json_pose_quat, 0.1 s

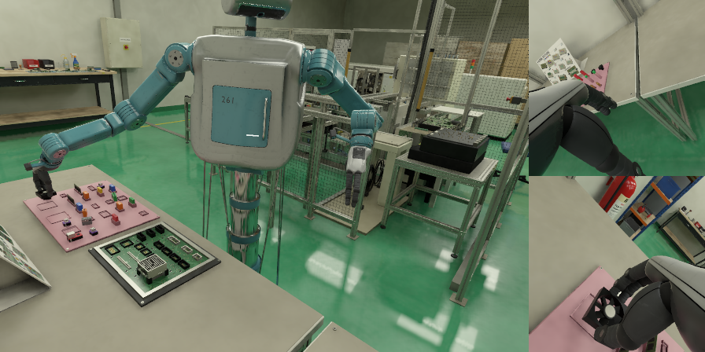R 247 -693 68, 0 -2 -100, -43 -90 2, 44, tips 15 17 124, 24 75 125, 6 75 125. L 257 376 229, 0 0 -100, -100 0 0, 96, tips 15 12 123, 21 -106 124, 4 -106 125. Base. Camera 1157 281 622, -91 -16 -38, -20 98 6
{"right": {"position": [0.247, -0.693, 0.068], "rotation": [0.009, 0.975, -0.222, 0.000], "gripper": 0.044, "thumb": [0.015, 0.017, 0.124], "index": [0.024, 0.075, 0.125], "middle": [0.006, 0.075, 0.125]}, "left": {"position": [0.257, 0.376, 0.229], "rotation": [0.001, 0.707, -0.707, 0.000], "gripper": 0.096, "thumb": [0.015, 0.012, 0.123], "index": [0.021, -0.106, 0.124], "middle": [0.004, -0.106, 0.125]}, "base": [0.000, 0.000, 0.000]}

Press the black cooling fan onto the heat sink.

{"right": {"position": [0.259, -0.663, 0.075], "rotation": [0.009, 0.989, -0.145, -0.003], "gripper": 0.029, "thumb": [0.017, 0.050, 0.115], "index": [0.022, 0.058, 0.121], "middle": [0.006, 0.059, 0.120]}, "left": {"position": [0.256, 0.376, 0.229]}}
